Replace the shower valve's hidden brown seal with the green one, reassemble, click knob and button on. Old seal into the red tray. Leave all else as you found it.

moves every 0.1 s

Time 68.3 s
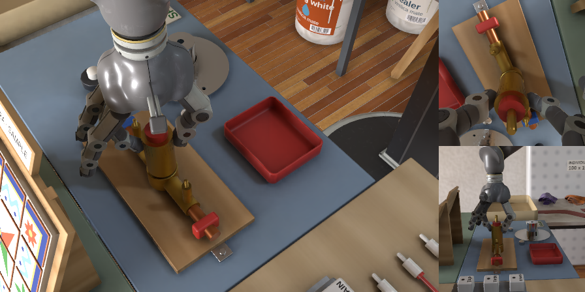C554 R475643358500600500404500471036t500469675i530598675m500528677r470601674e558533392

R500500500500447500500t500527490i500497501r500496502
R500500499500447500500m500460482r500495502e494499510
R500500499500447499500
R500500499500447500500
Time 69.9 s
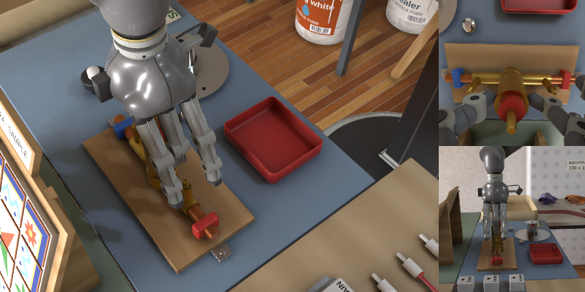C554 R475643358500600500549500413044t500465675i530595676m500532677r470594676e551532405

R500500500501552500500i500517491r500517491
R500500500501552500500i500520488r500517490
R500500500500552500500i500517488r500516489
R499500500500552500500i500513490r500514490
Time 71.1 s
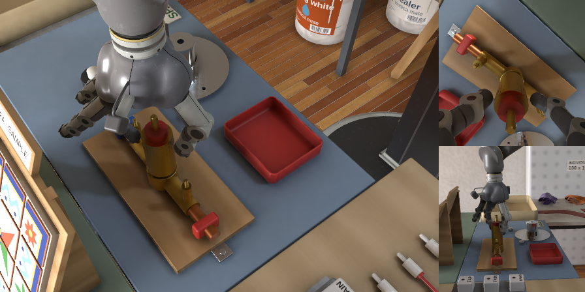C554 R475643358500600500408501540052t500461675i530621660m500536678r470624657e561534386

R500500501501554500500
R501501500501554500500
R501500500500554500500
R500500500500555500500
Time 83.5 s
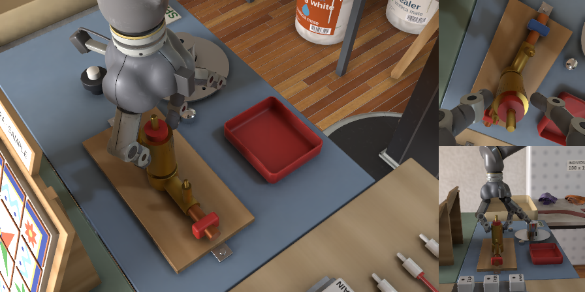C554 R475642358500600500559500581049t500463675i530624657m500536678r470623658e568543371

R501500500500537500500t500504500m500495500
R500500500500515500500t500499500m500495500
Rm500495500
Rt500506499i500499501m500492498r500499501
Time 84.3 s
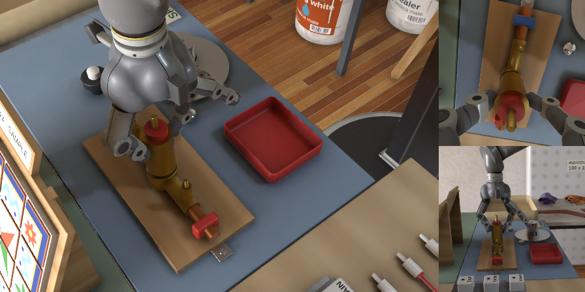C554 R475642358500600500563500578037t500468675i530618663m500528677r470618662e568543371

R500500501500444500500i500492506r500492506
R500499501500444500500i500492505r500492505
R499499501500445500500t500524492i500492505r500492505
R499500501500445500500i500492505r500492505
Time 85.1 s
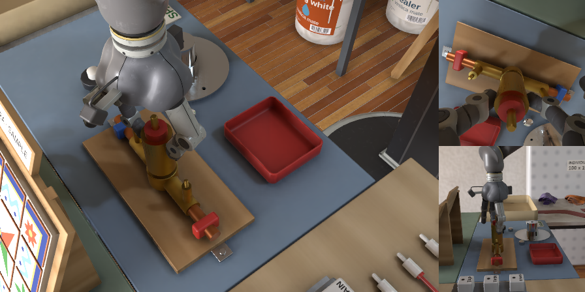C554 R475642358500600500413500550036t500469675i530598675m500528677r470599674e561534386

R499499500500445500500i500496502r500496502
R499499500499446500500
R500498500499447500500
R500498499500447500500
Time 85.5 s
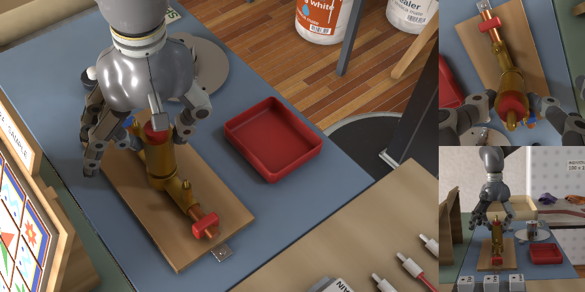C554 R475642358500600500405500468036t500469675i530595676m500529677r470595676e558532393

R500498499500447500500
R500497499500448500500e495499510
R500497499500448500500
R500497500500447500500
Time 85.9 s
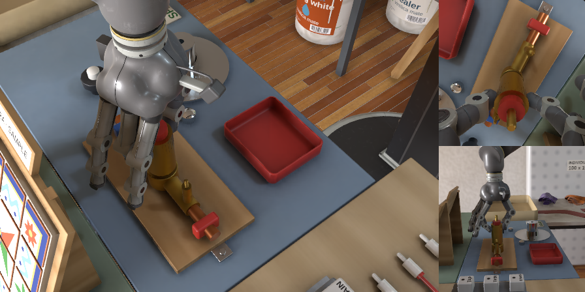C554 R475642358500600500458500409036t500469675i530594676m500528677r470595676e555532398

R500497500500447499500
R500497500500448499500
R501497500500448500500
R501497500500447500500
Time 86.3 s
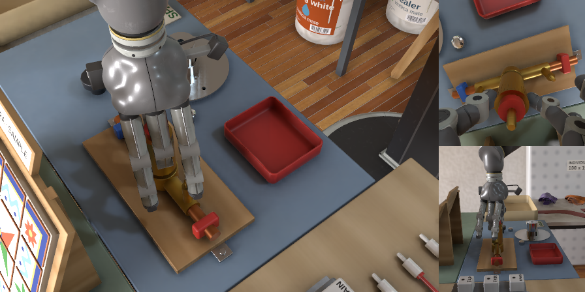C554 R475642358500600500538500407036t500469675i530594676m500529677r470595676e552532404

R501497500500447500500
R501496500500453500500
R501496500500472500500
hold
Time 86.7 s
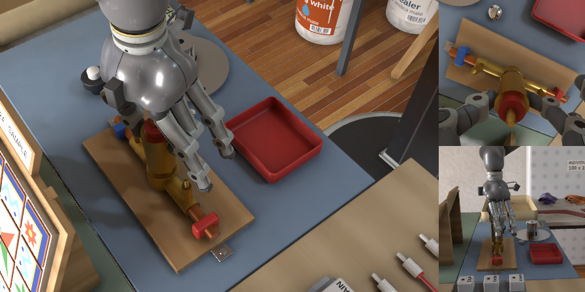C554 R475641358500600500587500450036t500469675i530594676m500529677r470595676e550532409

hold
hold
R500488500
R500475500
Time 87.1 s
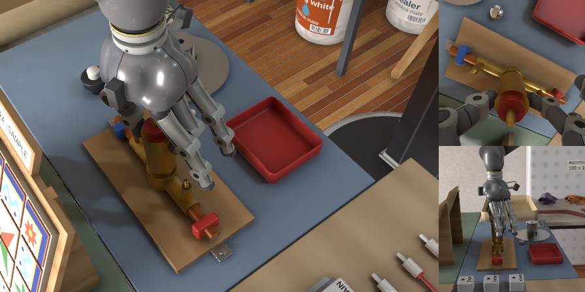C554 R475639358500600500587500450036t500469675i530594676m500529677r470595676e550531409

R500466500
R501464501
R500464500
R500465500
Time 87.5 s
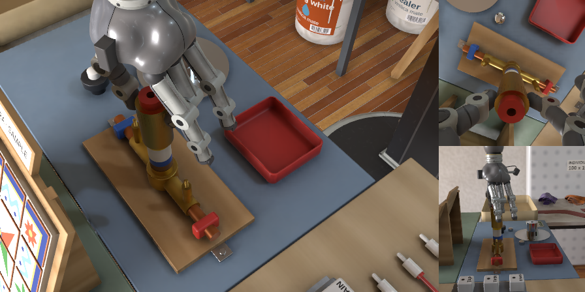C554 R475624358500600500587500450036t500469675i530594676m500529677r470595676e554527410

R500467500
R502472500500501500500
R510482497500507500500
R519492493500515500500
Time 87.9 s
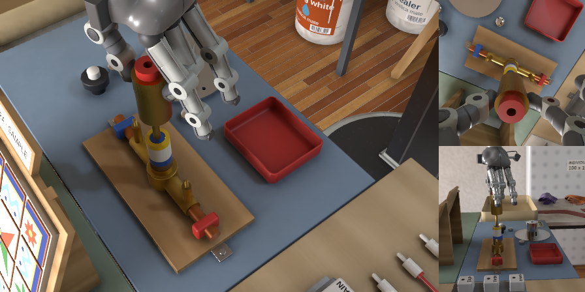C554 R477612357500600500584500446036t500469675i530594676m500529677r470595676e558523411

R531506489500525500500
R539518487500533499500
R540530487500536499500
R537538488500537500500
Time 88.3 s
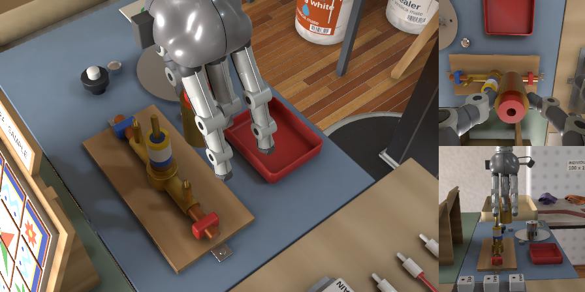C554 R492620352500600500551500414036t500469675i530594676m500529677r470595676e567518408

R537541488500537500500
R537539487500537500500
R539539488500537500500
R539539491500535500500
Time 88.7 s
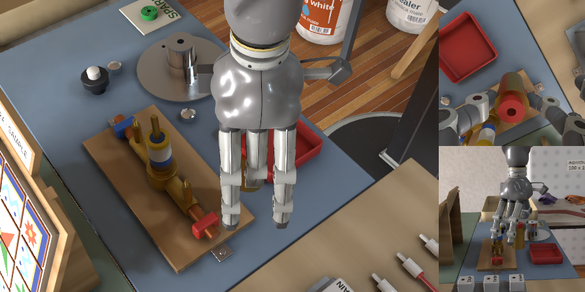C554 R509638346500600500496500400036t500469675i530594676m500529677r470595676e572517402

R531536495500527500500
R520532498500517500500
R509525499500508500500
R503517499
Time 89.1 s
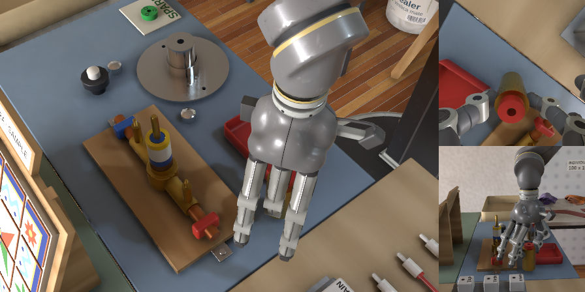C554 R519653345500600501467501406036t500469675i530594676m500529677r470595676e573519396

R501508500
hold
hold
hold
Rt500512497m500482495
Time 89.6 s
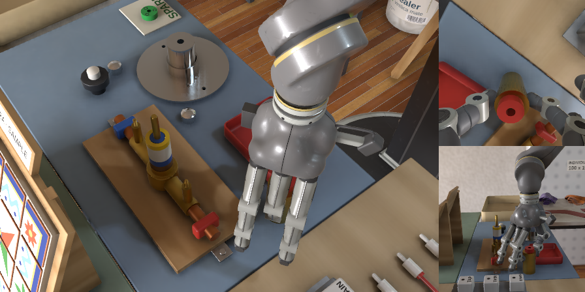C554 R519655345500600500467500406037t500468676i530594676m500529678r470595676e573520395

Rt500499500m500499500
Rt500498500m500501500
Rt500498500m500502500
Rt500497500m500503500
R500499500t500495500i500509496m500506500r500508496
R500496500t500495500i500519490r500517491
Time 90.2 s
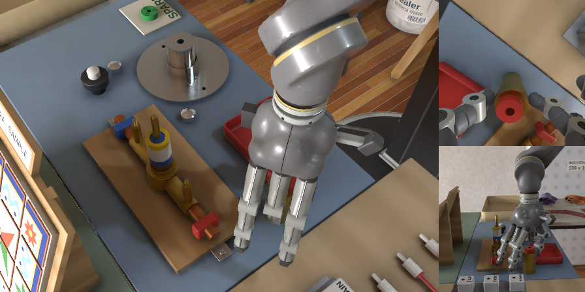C554 R519654345500600500467500406048t500463676i530599675m500534678r470599675e573520395

R499491500t500499500i500523486m500500501r500520488
R498479501t500502500i500519487m500498500r500519487
R495467503500501500500
R487463507500505499500i500507494r500509493
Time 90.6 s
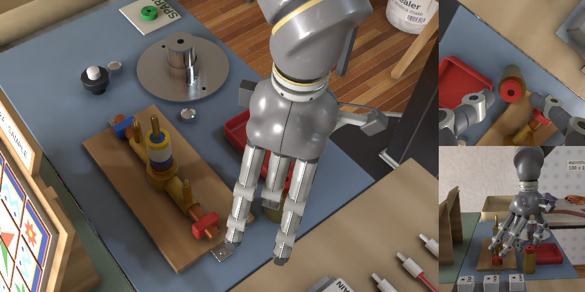C554 R517643345500600500466500406046t500464676i530621660m500534678r470620661e576516399

R476466509500510499500
R463474511500514500500i500503497r500503497
R454483512500517500500
R448492510500519500500i500504496r500502498
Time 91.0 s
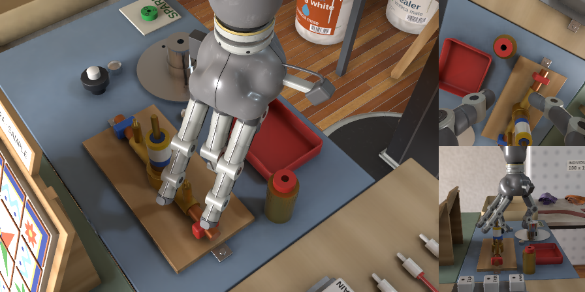C554 R500633350500600500445500416046t500464676i530622660m500534678r470622660e573517401

R444498509500520500500r500504496
R447501510500519500500
R453503513500518500500
R467506514500514501500
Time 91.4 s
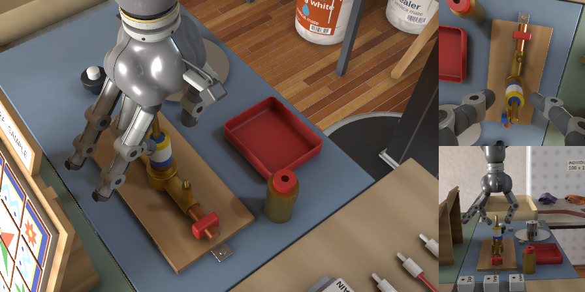C554 R478634355501600500424501435046t500464676i530622659m500534678r470622660e560528398

R482511511500509501500
R493516506500505501500
R498521502t500504500i500503497m500496500r500503497
R500523500t500511500m500488500
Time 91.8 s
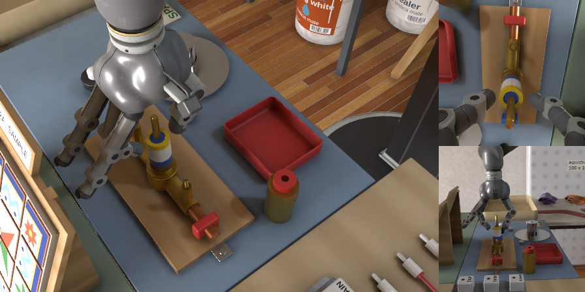C554 R475642358501600500420501441042t500466676i530622660m500532678r470621660e556532397

R501520500t500503499i500502498m500495499r500502498
R501511500t500502500i500503497m500498500r500503497
Rt500501500m500499500
Rt500507499i500502498m500490498r500502498
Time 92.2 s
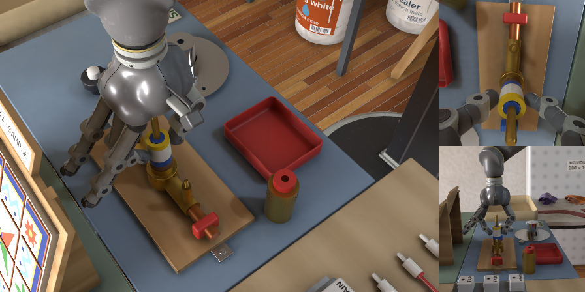C554 R475646358500600500420500441033t500470676i530620661m500526678r470620661e555533396

Rt500512497i500498501m500482495r500499501
Rt500501500i500504496m500498500r500505496
Rt500506498i500504497m500491497r500503497
Rt500511496i500502499m500483494r500498501
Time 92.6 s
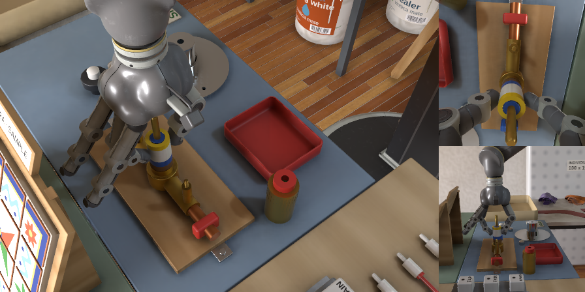C554 R475646358500600500420500440029t500472675i530619662m500524678r470620661e555533396

Rt500514495i500496503m500479492r500493505
R500498500t500514496i500492506r500493505
R500491500i500493505m500479492r500496503
R499484501i500496503
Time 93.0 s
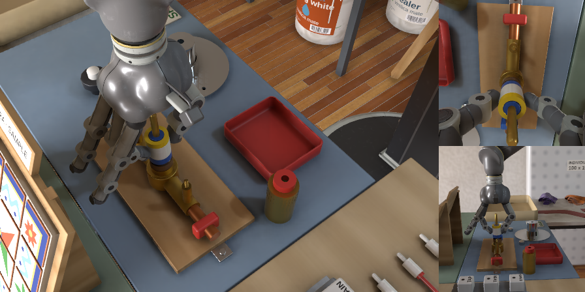C554 R475643358500600500420500440028t500473675i530608670m500524677r470607671e555533397

R496480508r500501499
R491480517500499500500
R483484532500498500500
R476490544500498500500
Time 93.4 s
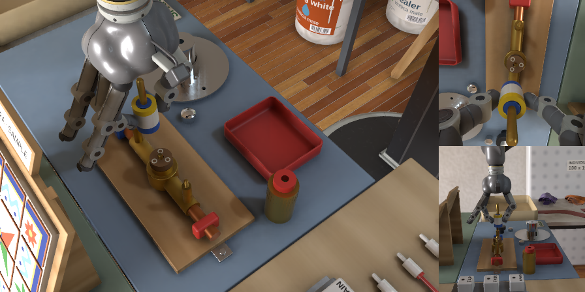C554 R469636368500600500421500439028t500473675i530609670m500524677r470604673e555530401

R472499550500498500500
R471507552500497499500
R471512552500497500500
R471513552500498500500
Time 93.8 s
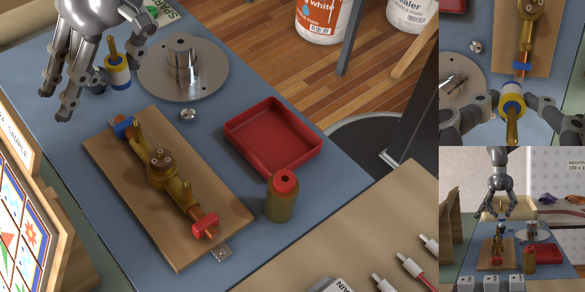C554 R456639391500600500423500436028t500473675i530609670m500524677r470603673e548534411

R472513552500498500500i500499500r500504497
R472513551500498501500
R471513549500498501500
R472513545500497500500i500495503
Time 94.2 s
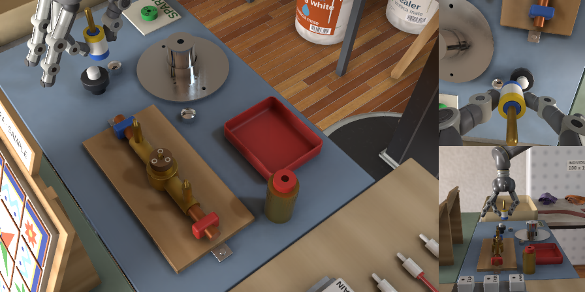C554 R444645414501600500426500433028t500473675i530607670m500524677r470601674e538543421

R476519533i500493504r500506496
R482524520500498501500
R490528509
R495530503i500497501
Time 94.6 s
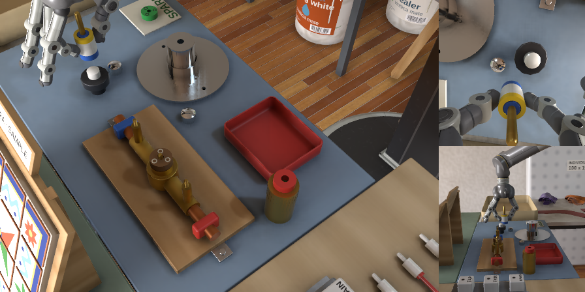C554 R437656422501600500428500431028t500473675i530601674m500524677r470602674e531555426

R498526501
R499518500i500497501
R501508499i500496501
hold
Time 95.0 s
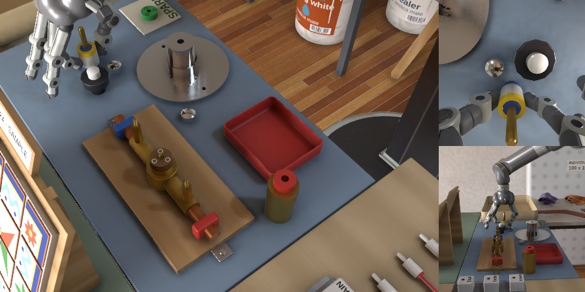C554 R437663422500600500427500431028t500473675i530596676m500524677r470602674e529559426

hold
hold
R500500500t500510497m500484495r500505497
Rt500503499m500494499r500502499
Rt500499500m500501500r500499500
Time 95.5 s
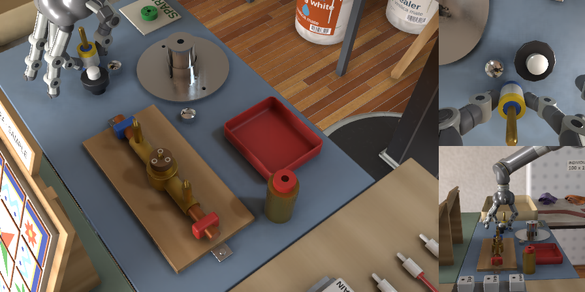C554 R437663422500600500427500431029t500473675i530594676m500524678r470604673e529558426

R500499500t500498500m500502500r500499501
R500497500t500497500m500503500
R501491499t500500499m500499500r500497502
R506478494t500495500i500507497m500505500r500505497
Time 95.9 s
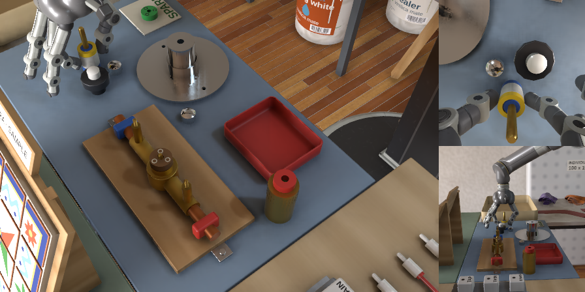C554 R437661422500600500428500431034t500470675i530594676m500527678r470602674e530557426

R514467486t500495500i500515492m500506500r500512492
R523461475500501500500i500522488r500513491
R529460466500502500500i500519488r500516488
R530466456501503499500i500514490r500511491
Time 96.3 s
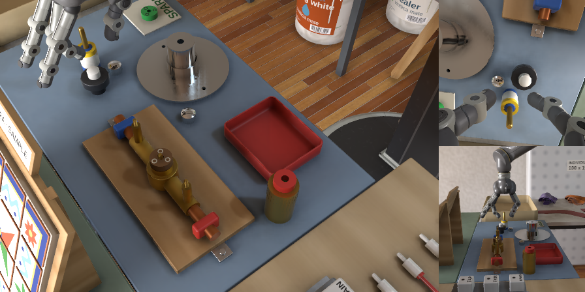C554 R446645412499600499427499432043t500466675i530617664m500533678r470614666e539542421

R527475449501503499500m500501500
R524486443500503499500r500505496e517488472
R524494442500503499500i500504496r500505496e515493471
R529501443500503499500r500505496
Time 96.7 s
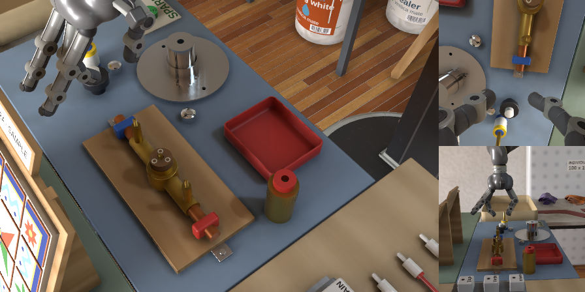C554 R457638387500600500423500436045t500465675i530622659m500533678r470622660e548534409

R534505447500503500500r500503497
R534512450500503500500i500505496
R529518452500503499500i500505496
R521521462
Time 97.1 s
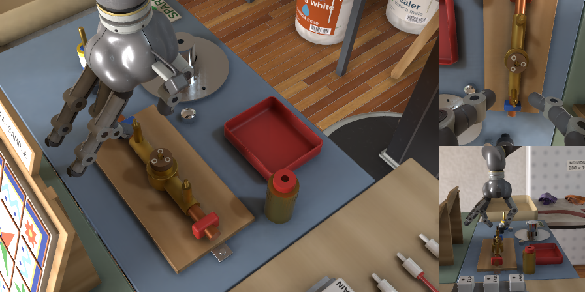C554 R472643364500600501420500440045t500465675i530624657m500533678r470624657e554532399

R512521476499501500500t500503500i500500499m500496500
R506521490t500510500m500489500
R502520497t500502500i500500499m500496499r500499501
R500512499t500501500i500504497m500498500r500501500
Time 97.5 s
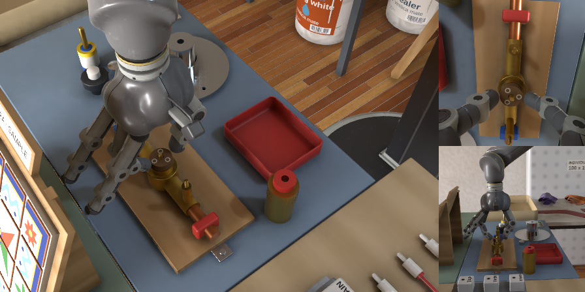C554 R475652358500600500420500441032t500471675i530620661m500526678r470624657e553536395

Rt500500501m500496500
Rt500503500i500504496m500495500r500499501
Rt500506499i500499500m500491498r500496504
Rt500508498i500495504m500489497r500492507
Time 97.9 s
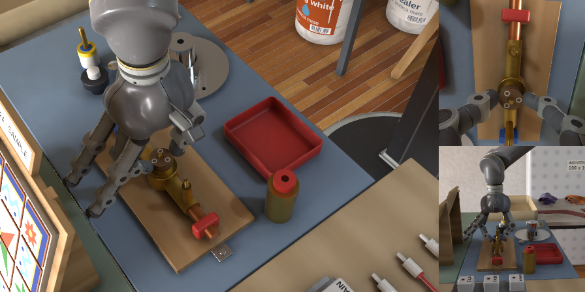C554 R475653358500600500420500440031t500471676i530619662m500525678r470623659e553536395

Ri500494505r500490508
Rt500508498i500495504m500489496r500491507
Ri500496503r500492506
R500499500i500496503r500493505
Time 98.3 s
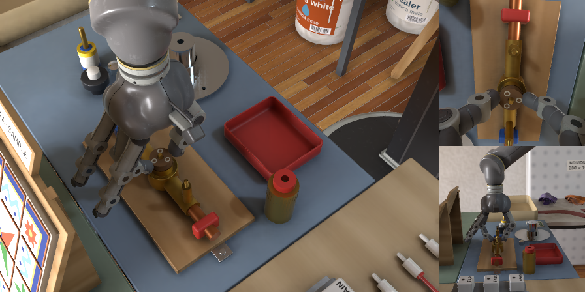C554 R475653358500600500420500440029t500471676i530612668m500524678r470613667e553536395

R500493500r500494504
R500487500
R500483500
R501483501500501500500i500499501m500489497r500498501
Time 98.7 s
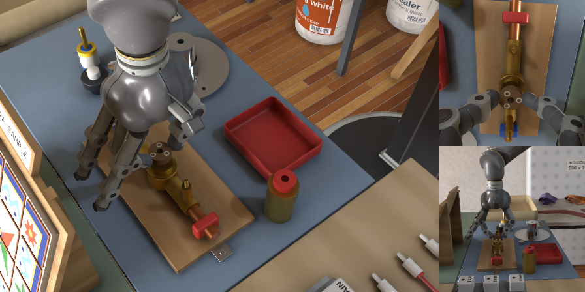C554 R475648358500600500420500440029t500472676i530609670m500524678r470607671e555534396

R509485504500506500500
R522487507501513500500r500497501
R538489513501523500500r500497502
R551494518500531500500r500496502
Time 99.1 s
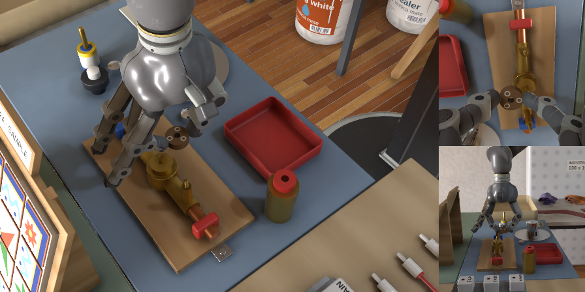C554 R484642361500600500409500458029t500472676i530607671m500524678r470603672e563525397

R556501523500535499500
R556508526500536499500
R550519524500536499500r500498501
R543526521500533499500
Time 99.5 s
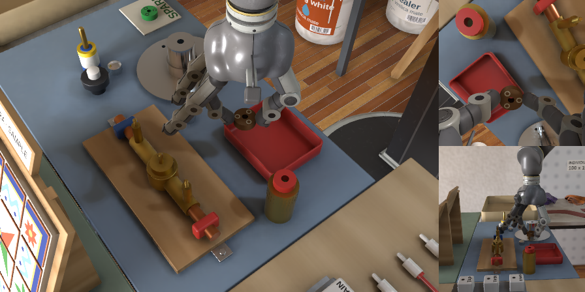C554 R509646371499600499401500512029t500472676i530606671m500524678r470600674e579514401

R531525516501521499500r500497501
R519519510501508499500
R509510504
R503503501500500500500r500497501
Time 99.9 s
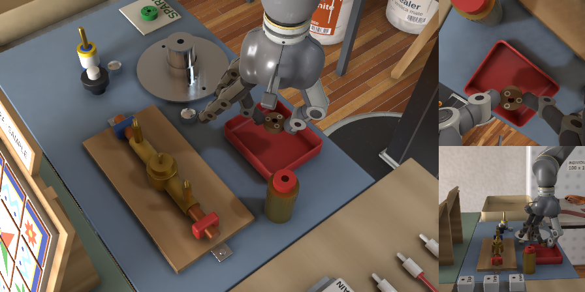C554 R518654376500600500405500532029t500472676i530606671m500524678r470597675e581513400

hold
R500499500
R500501500
R500511500
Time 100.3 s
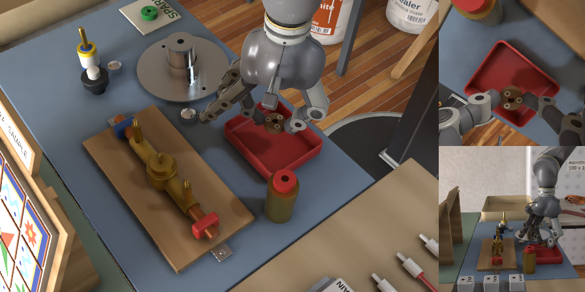C554 R518655376500600500405500531029t500472676i530606671m500524678r470595676e581513400

R500521500
R500524500
R500520500
R500511500
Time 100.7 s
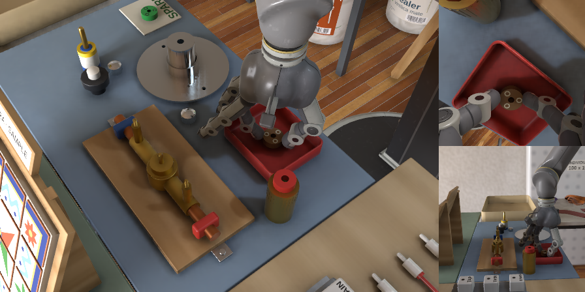C554 R519665376500600500405500531029t500472676i530606671m500524678r470595676e576517396

R500503500500500500500
R500500500
hold
Rt500506498i500501499m500491497
Rt500502499m500497499
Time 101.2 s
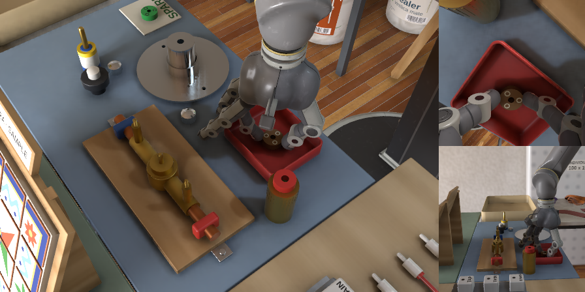C554 R518665376500600500405500531029t500472676i530605672m500524678r470595676e576518396

R500499500t500499500i500501500m500501500
Rt500498500m500502500
R500499500t500499500m500501500
R500496500t500498500m500501500
